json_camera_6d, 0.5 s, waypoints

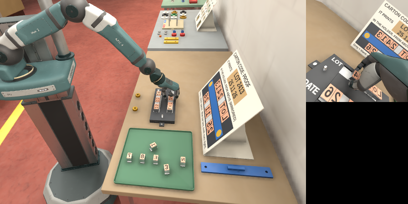R 94 -24 1022, 3 68 73, 100 5 -8, 19, tips 15 24 124, 16 71 126, 6 44 73. Base. Camera 671, -5 -77 -63
{"arm": {"position": [0.094, -0.024, 1.022], "rotation": [0.092, -0.729, 0.679, 0.995, 0.049, -0.082], "gripper": 0.019, "thumb": [0.015, 0.024, 0.124], "index": [0.016, 0.071, 0.126], "middle": [0.006, 0.044, 0.073]}, "base": [0.000, 0.000, 0.000]}

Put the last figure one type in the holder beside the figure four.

{"arm": {"position": [0.088, -0.036, 0.999], "rotation": [0.041, -0.700, 0.713, 0.998, -0.003, -0.060], "gripper": 0.019, "thumb": [0.015, 0.024, 0.124], "index": [0.016, 0.070, 0.126], "middle": [0.006, 0.044, 0.074]}, "base": [0.000, 0.000, 0.000]}
